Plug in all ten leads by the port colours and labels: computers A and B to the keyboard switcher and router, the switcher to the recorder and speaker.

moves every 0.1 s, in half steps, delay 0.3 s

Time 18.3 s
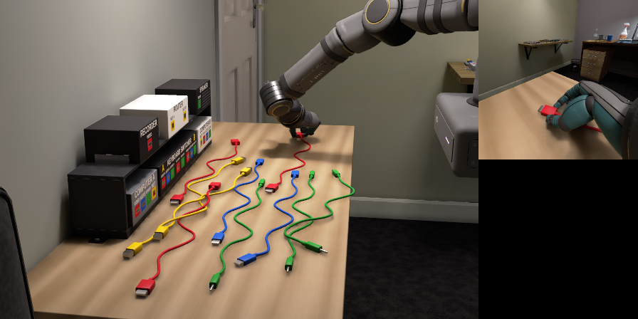C516 R537597651483570570597500523007t514526604i513555605m505538553e573522574

Rt500497500i500504500
hold
Rt500499500i500503500
hold
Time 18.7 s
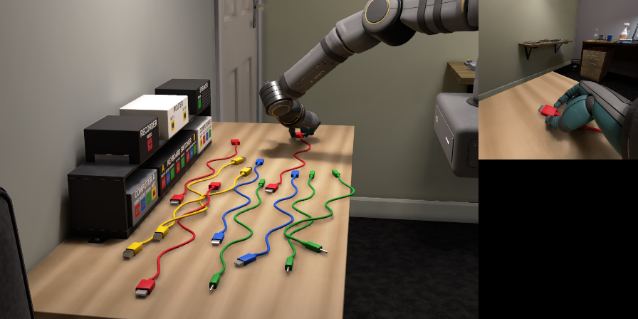C516 R537597651483570570597500523010t514524604i513557605m505538553e573522574

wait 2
R500494500i500500501
R500484500
R500468500t500498500i500498500m500500502
R500456500m500500505
R500442500t499498500m500498506
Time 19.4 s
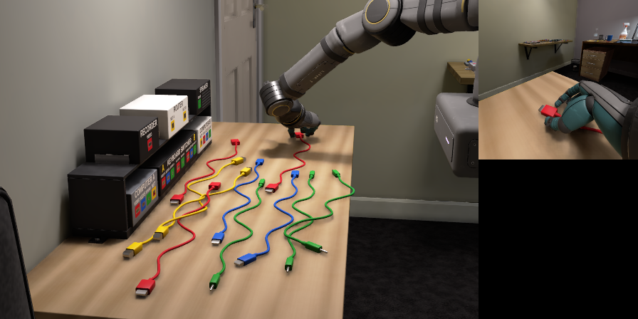C516 R537597651483570570597500523015t514522604i513561605m505538553e573521574

R500436500m500499506
R500436500t499499500m500500505e518450510
R500442500
R500456500
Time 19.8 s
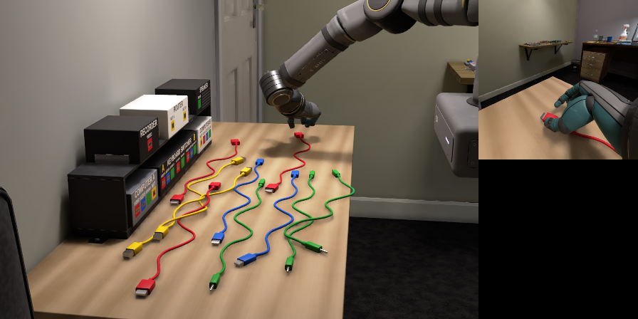C516 R537591651483570570597500524015t514521604i513560605m505537556e574514576

R500470500m500500501
hold
hold
hold
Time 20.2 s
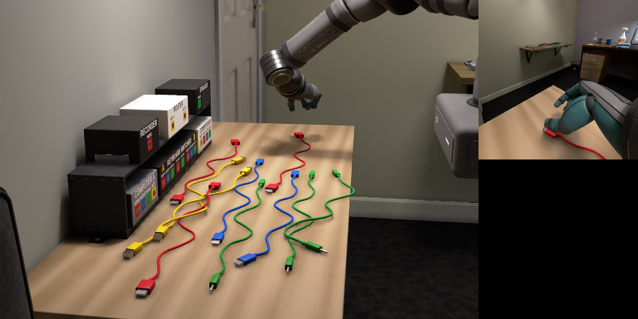C516 R537580651483570570597500523016t513520604i513559605m505537562e576506577

B501500500
B510499500
B524498500
R495502502 B539497500
